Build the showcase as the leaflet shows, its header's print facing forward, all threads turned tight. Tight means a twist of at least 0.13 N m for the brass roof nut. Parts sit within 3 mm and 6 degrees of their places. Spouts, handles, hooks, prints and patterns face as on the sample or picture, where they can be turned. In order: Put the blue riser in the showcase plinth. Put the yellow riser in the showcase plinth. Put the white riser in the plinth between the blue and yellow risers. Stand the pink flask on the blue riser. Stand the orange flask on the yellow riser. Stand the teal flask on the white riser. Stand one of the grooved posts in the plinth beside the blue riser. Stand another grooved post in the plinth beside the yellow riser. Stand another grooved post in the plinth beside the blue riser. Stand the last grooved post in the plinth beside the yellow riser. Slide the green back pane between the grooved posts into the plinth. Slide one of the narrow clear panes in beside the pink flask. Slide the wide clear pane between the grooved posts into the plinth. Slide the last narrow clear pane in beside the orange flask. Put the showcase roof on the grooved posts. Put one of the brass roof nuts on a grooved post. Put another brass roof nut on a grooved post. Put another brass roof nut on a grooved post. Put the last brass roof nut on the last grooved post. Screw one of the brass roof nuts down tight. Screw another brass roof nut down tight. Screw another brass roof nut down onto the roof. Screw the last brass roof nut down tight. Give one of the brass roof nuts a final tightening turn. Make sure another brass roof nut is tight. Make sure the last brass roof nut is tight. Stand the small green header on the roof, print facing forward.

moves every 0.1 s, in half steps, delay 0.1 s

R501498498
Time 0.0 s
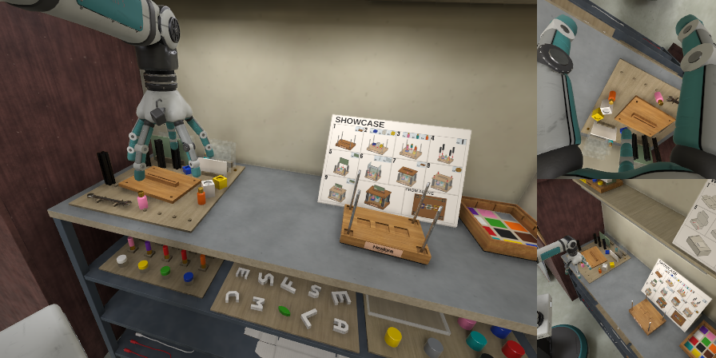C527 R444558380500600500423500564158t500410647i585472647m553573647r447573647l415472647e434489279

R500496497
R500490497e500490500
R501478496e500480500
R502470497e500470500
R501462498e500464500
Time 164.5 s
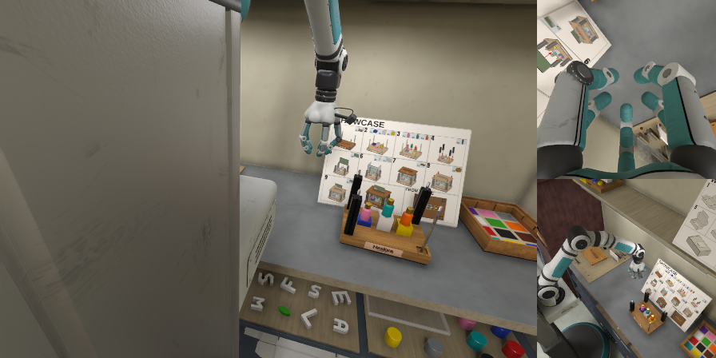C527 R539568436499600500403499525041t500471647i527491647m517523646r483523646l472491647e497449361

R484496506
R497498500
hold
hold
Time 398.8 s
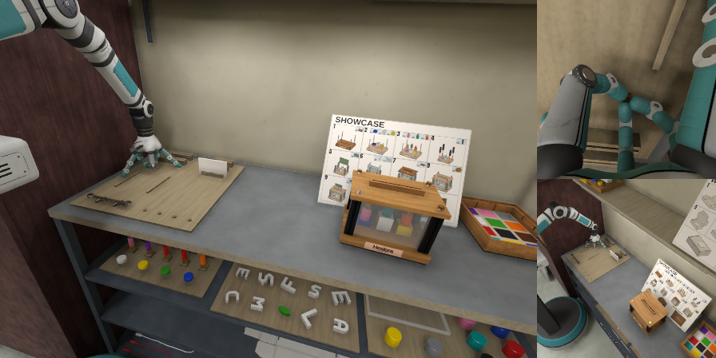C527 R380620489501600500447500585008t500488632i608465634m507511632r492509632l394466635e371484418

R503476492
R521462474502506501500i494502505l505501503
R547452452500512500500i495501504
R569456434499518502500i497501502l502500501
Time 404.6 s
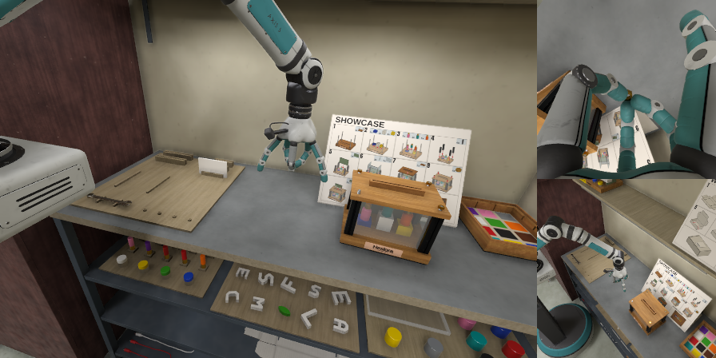C527 R518575410500600500526500596008t500488632i589471645m508510632r494510631l411471645e447456364

R607472444501518498500
R607472444500518497500
R606476445498518499500
R598486449498518499500
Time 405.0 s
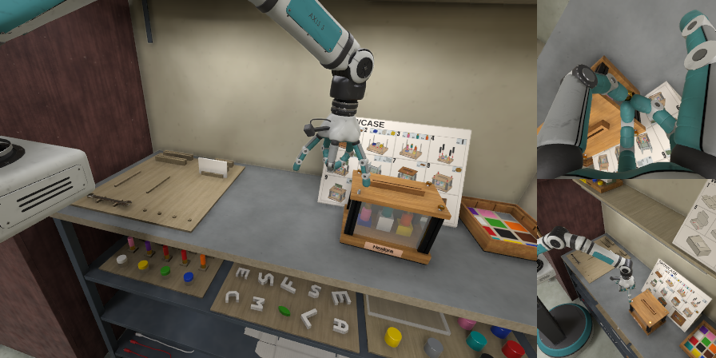C527 R545568397500600500542500591008t500488632i589471645m508510632r494510631l411471645e458465359

R585498457500514497500
R550512474501508498500
R515522489
R498514499
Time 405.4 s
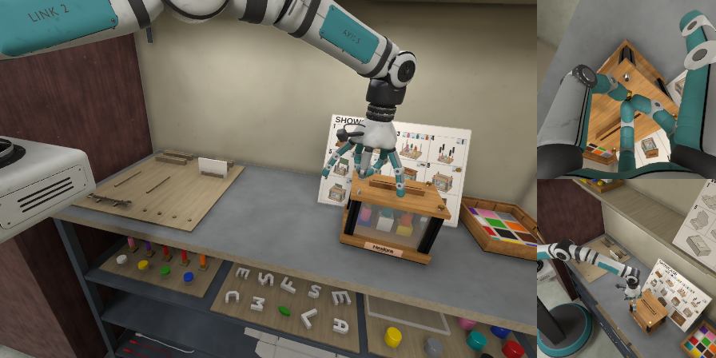C527 R561570390499600500549500587008t500488632i589471645m508510632r494510631l411471645e468480356

R496502499500500497500
Rt500515487m490489489r506489491
hold
hold
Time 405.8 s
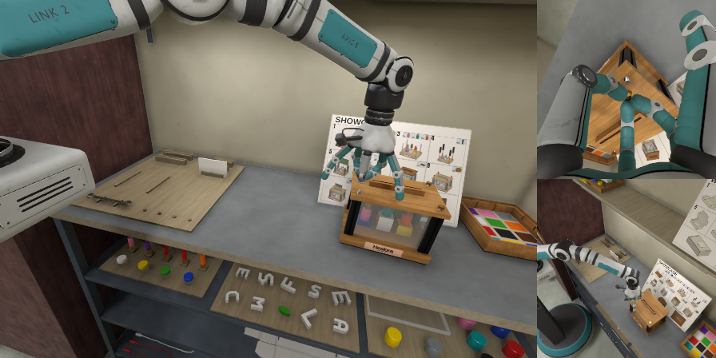C527 R560571390500600500550500587008t500489632i589471645m508510632r494510632l411471645e468481356

hold
R497496500
R496496499
R496496499
hold
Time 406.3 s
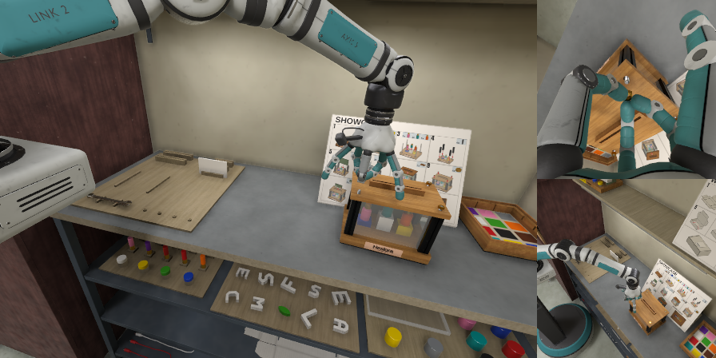C527 R560571390501600500550500587008t500489632i589471645m508510632r494510632l411471645e468481356

hold
hold
R498510499m490489487r505488490
R498522499
R498528499
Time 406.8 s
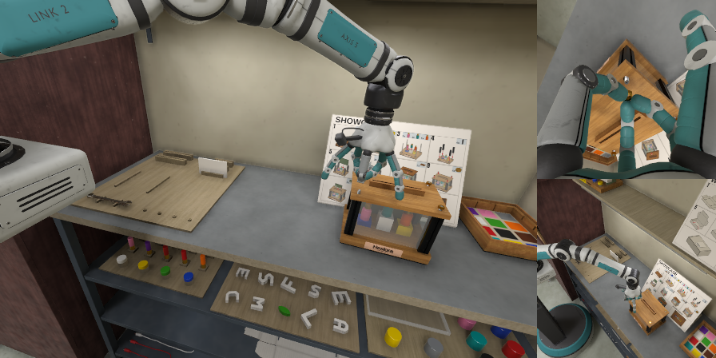C527 R560571390501600500550500587008t500489632i589471645m508510633r494510632l411471645e468481356

R500526497
R500514497
hold
hold
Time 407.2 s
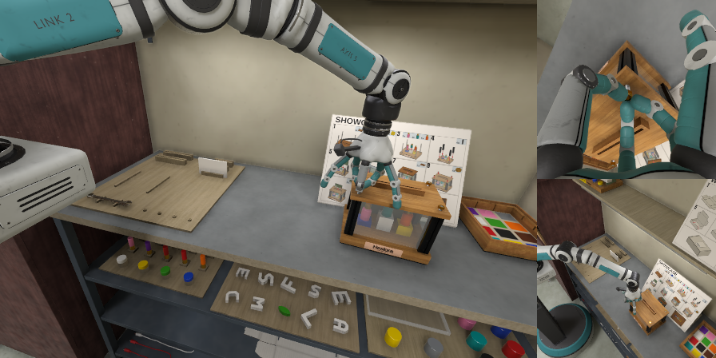C527 R561578390500600500549500587008t500489632i589471645m508510632r494510632l411471645e469484356

R496502499
R496508499
R496510499
R498512499502504501500
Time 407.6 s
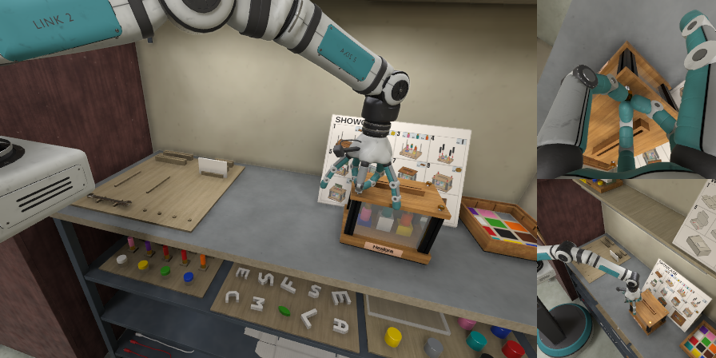C527 R560579390501600500550500587008t500489632i589471645m508510632r492509632l411471645e469484356

R498504499502522501500
R498504499500542500500
R498504499500558500500
R498504499500568500500
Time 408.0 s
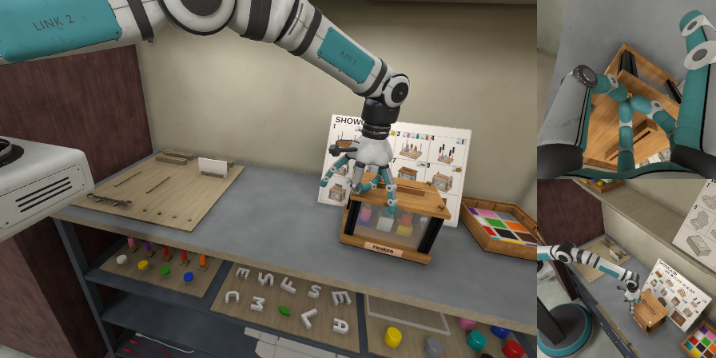C527 R560579390500600500563500578008t500489632i589471645m508510632r492509632l411471645e469485356

R498504499500570500500
R498504499500568500500
R497504498500558500500
R497504498500544500500
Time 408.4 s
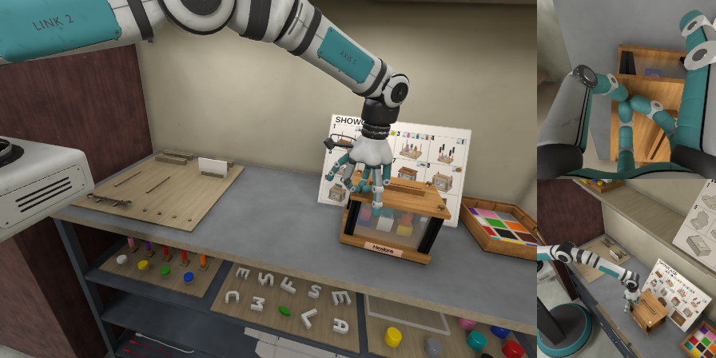C527 R560579390500600500594500533008t500489632i589471645m508510632r492509632l411471645e469485356

R498504499500526500500
hold
Rt501514487m490489488r508490491
hold
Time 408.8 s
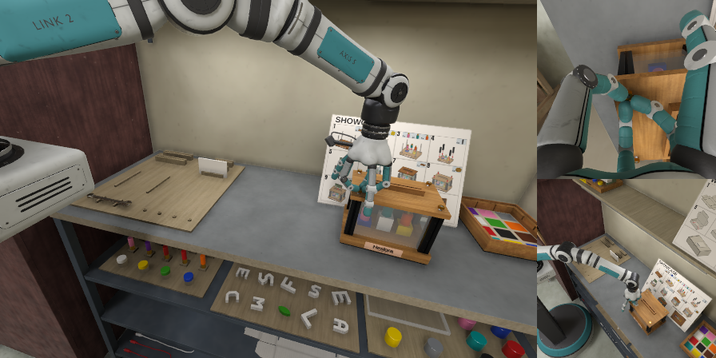C527 R560579390500600500598500518008t500489632i589471645m508510632r492509632l411471645e469485356

Rt501511490m492491491r506492493
Rt500504497m497497497r502497498
Rt500499500m500501500r500501500
hold
Rt500499500m501501500r499501500
Rt500498500m501501500r499502500
Rt500496501i502500499m502503500r498503500l498499499
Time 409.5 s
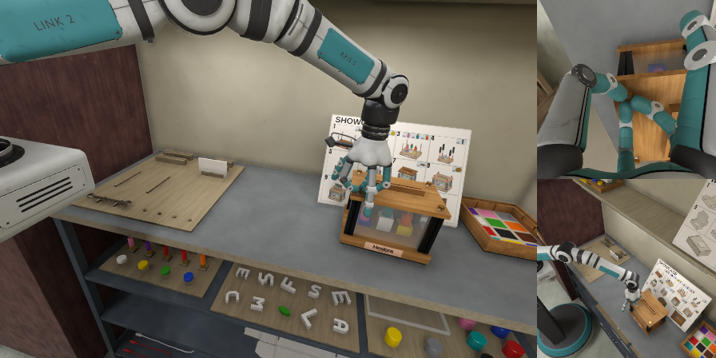C527 R560580390500600500598500518009t500488631i589471645m508511632r492509632l411471645e469485356

Rt500494501m502503500r497504500
Rr498503500
R497496498t500498501i509497496l491497495
Ri512496493m501501501r500501501l485495491
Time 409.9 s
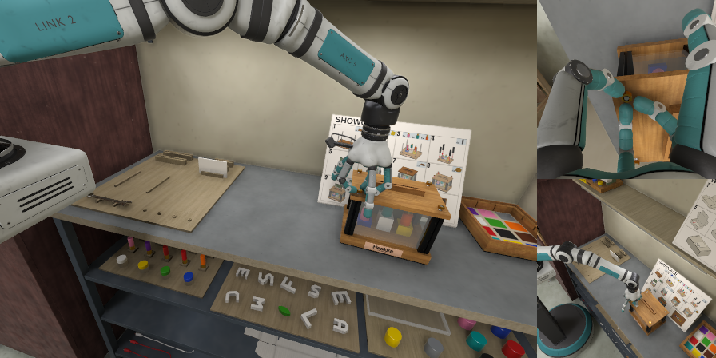C527 R560580390500600500598500518018t500482632i591471644m510514632r489513632l409470644e469485356

Ri515495490r500501501l485495490
Ri512496491l488496491
Ri509497493l491497493
Ri506498496l494498495
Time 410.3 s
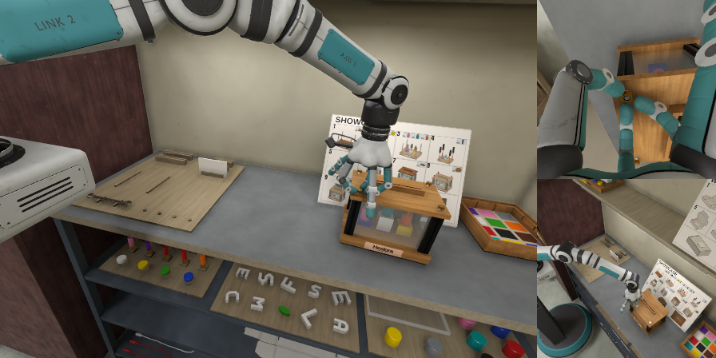C527 R560580390500600500598500518019t500482633i607465634m511515633r489514633l393465634e469485356

R497496498i504499497
R497488498i503499498
R497476498l499500499
R497460498
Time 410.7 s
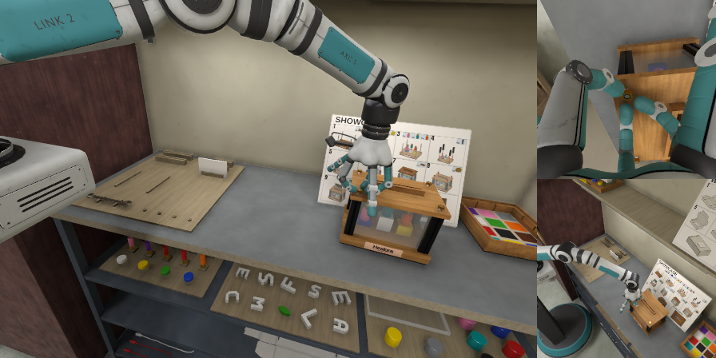C527 R560579390500600500598500518019t500482633i613463629m511515633r489514633l388464630e469484356

R497450498
R498454499
R497468500
R497484500
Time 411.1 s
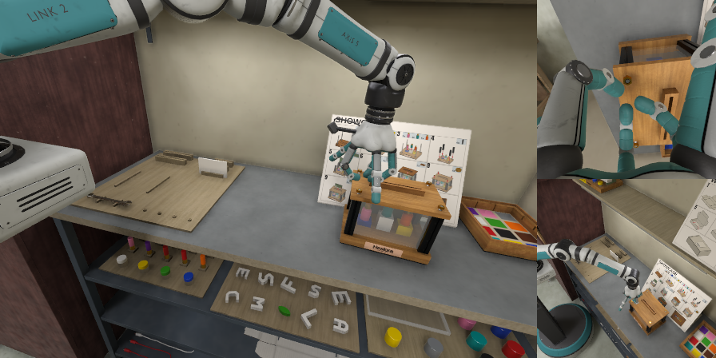C527 R560570389500600500598500518019t500482633i612464630m511515633r489514633l388464629e468480355

hold
R497498498
hold
Rr500501500
Rt500491507i498501502m505507507r495507507l503501503
Rt500473514i489503508m518525516r482525516l512504509
Rt500447516i480506513m533545516r467545516l521507514
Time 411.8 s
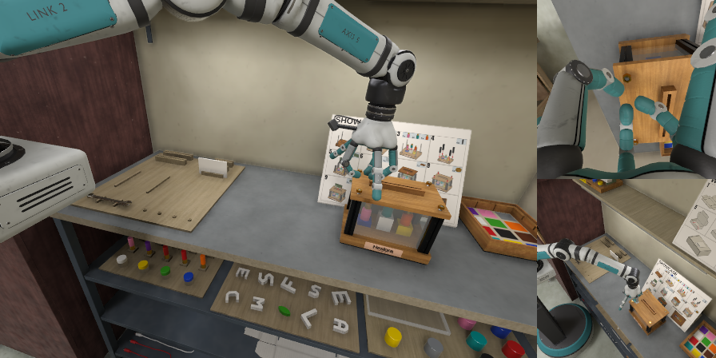C527 R560569390500600500598500518023t500480634i611464631m511516634r489516634l388464630e467480355

Rt500444508i478507513m534546508r466547508l523507514
Rt500456499i484505508m524532499r476533499l516505509
Rt500477495m514519495r486519495
Rt500490497
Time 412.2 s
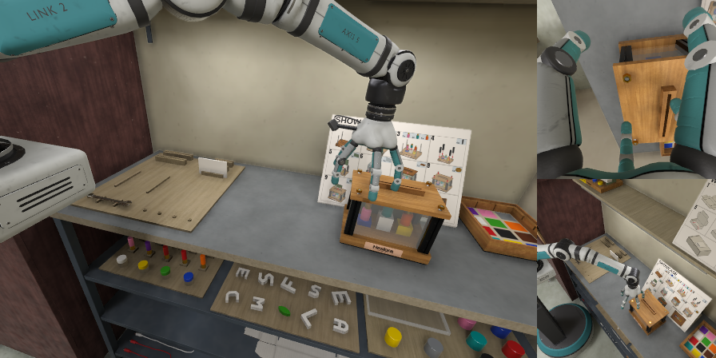C527 R560569390500600500598500518143t500420649i589471645m546564650r453564650l410471645e467480355

hold
Rt500499500
Rt500505501i498501500m499499500r501499500l500500499
Rt500519506i485505505m490487505r510487505l512504504
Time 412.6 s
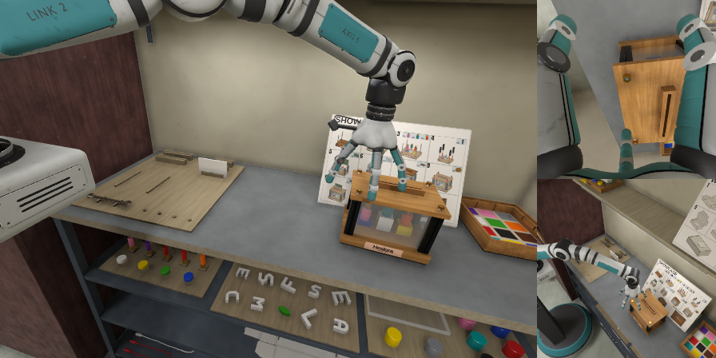C527 R560569390500600500598500518158t500410646i586472646m553572646r447572646l414472646e467480355

Rt500525507i485505505l515505505
Rt500525505i485505504m490487504r509487504l515505504
Rt500526503i485505503m490487503r509487503l515505504
Rt500526501i485505502m490487502r510487502l516505503
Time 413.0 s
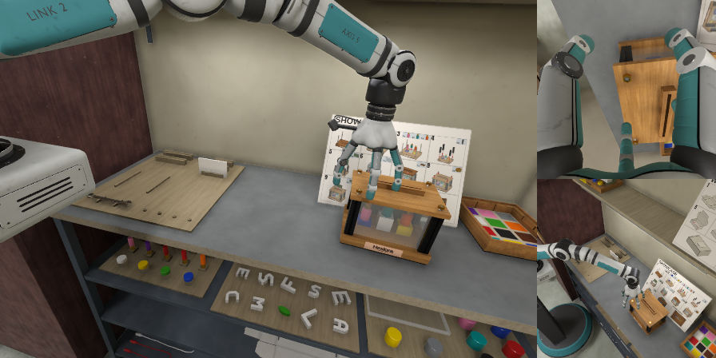C527 R560569390500600500598500518132t500430652i574476650m545562651r455562651l425475650e467480355

Rt500525498i485505501m490487501r510487501l516505501
Rt500523496i485505500m491487500r510487500l516505501
Rt500517496i485505500m491487500r509487500l516505500
Rt500514495i485505499m491487499r509487499l515505499
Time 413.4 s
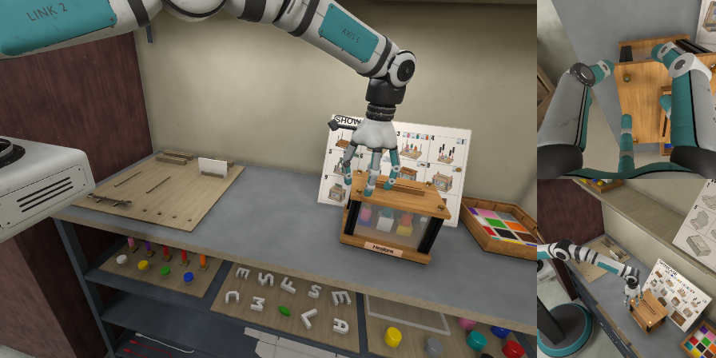C527 R560569390500600500598500518081t500465652i554482652m532545653r468545653l445482653e467480355

Rt500509496i485505498m491487498r509487498l515505498
Rt500505497i485505497m491487497r509487497l515505497
Ri486505497m491487496r509487496l515505497
R497494498t500502499i488504496m492489495r508488495l515505495
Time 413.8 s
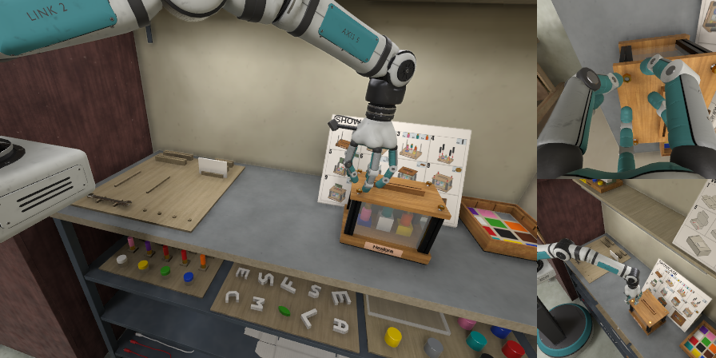C527 R560569390500600500598500518046t500479647i536488651m522530651r478530651l463488651e467480355

R497480498t500502500i488504497m492490497r508489497l514505496
R498468499500492500500i491503498m495493498l510504497
R497462498500464500500i493502499l506502499
R497468498500432500500t500502499i498501499m499498499r502498499l502501499
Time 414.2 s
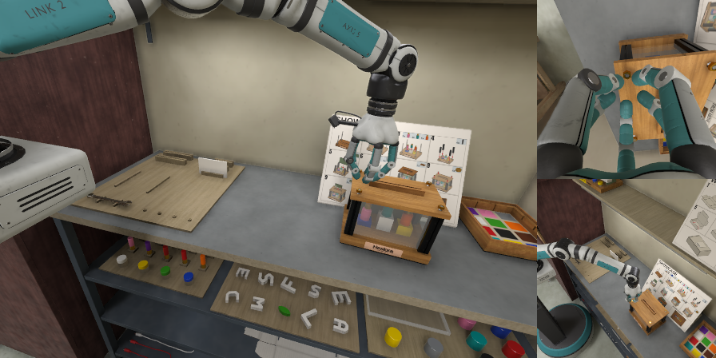C527 R560565390500600500598500520024t500481647i522493647m512517647r487517647l480494647e467479355

R496482499500410500500t500500499i497501500m499499500l501500500
R496500499500400500500l501500500
R496510499500396500500t500499500
R495514497500396500500t500500501
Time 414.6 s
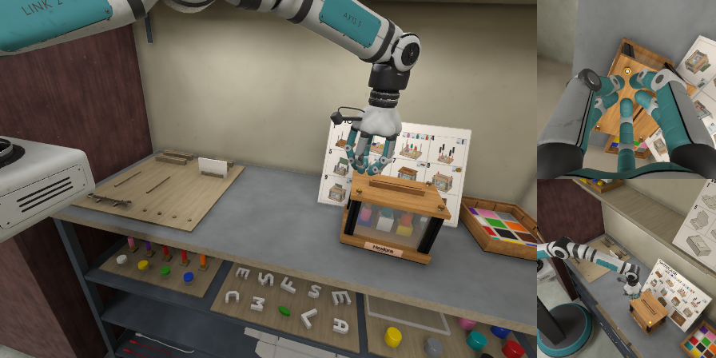C527 R560562390500600500568500573020t500482646i518494647m511515646r489515646l482494646e466477355

R495514497500396500500
R497512498500394500500
R496512499500394500500
R496512499500394500500
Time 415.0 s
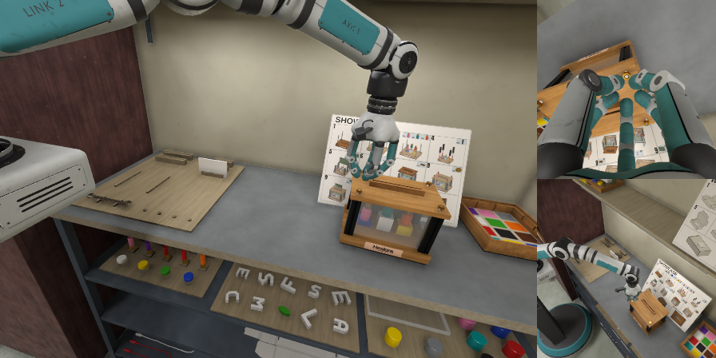C527 R560565389500600500496500600020t500482647i517494647m511515647r489515646l483494646e467478355

R497512500500396500500
R499512502500396500500
R499512502501394498500
R498514499501394498500
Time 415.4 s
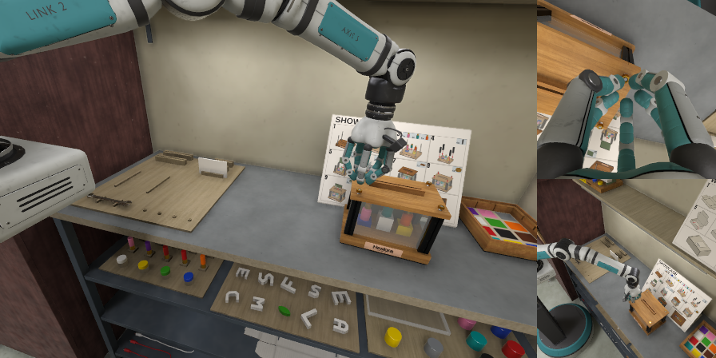C527 R560568390500600500433500575020t500482647i517494647m511515647r489515646l483494646e467480356

R498518499500396500500
R498522499500406500500
R498524499500438500500
R497524498500470500500
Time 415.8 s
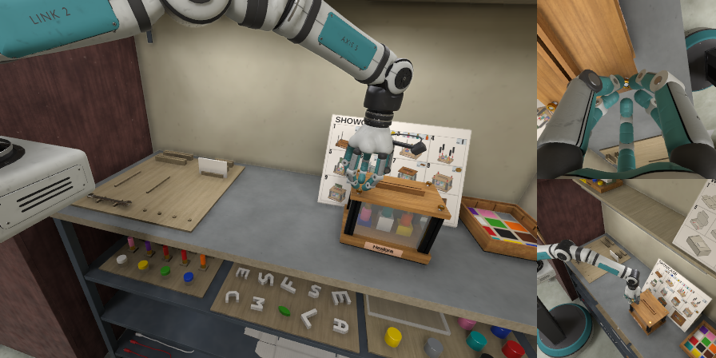C527 R560572390500600500400500506020t500482647i517494647m511515647r489515646l483494646e468482356

R497514498
hold
hold
Rt500501500
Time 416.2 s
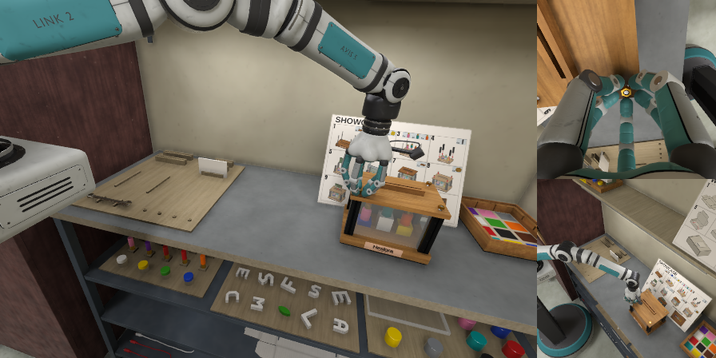C527 R560577390500600500401500485020t500482647i517494647m511515647r489515646l483494646e469484356

R498500499501502498500t500504500i496501500m498497500r502498500l503501500
R498502499501506498500t500505500i495502500m497496500r502497500l504501500
R497500498500514500500m497496500l505501500
R496500499500528500500t500502499i498501499m499498499r500499500l502500499
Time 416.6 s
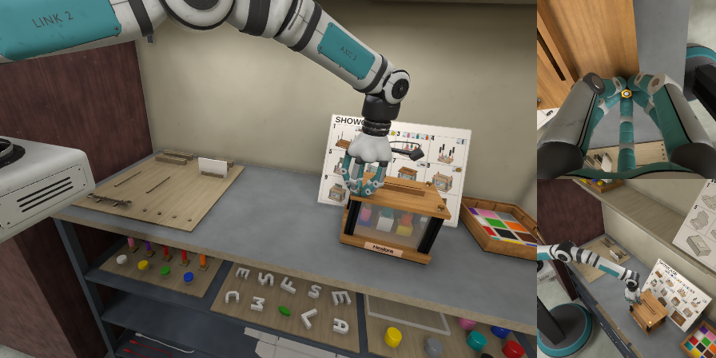C527 R560577390500600500401500488014t500486647i514495647m509513647r491513646l485495647e469483356

R496500499500558500500t500507496i490503494m494492495r505492495l509503495
R497500498500588500500t500512493i484505490m490487490r509487491l515505490
R497498498500602500500t500511494i485505491m491488491r508489492l513505492
R496498499500604500500t500509496i488504493m492490493r507491494l511503494
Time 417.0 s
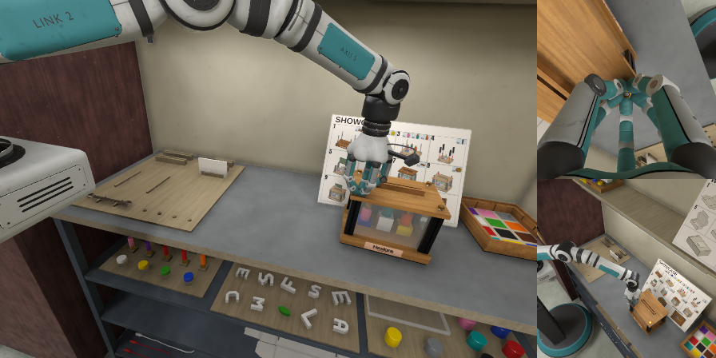C527 R560578390500600500407500537008t500489646i511496646m507510646r492510645l489496645e469483356

R496498499500604500500m493490493r507492494l510503494
R496498499500604500500t500508496i489504494
R496498499500604500500t500507496i490504494m494491494r506493495l509503495
R496498499502606501500i491504495m495492495r506494496l508503496
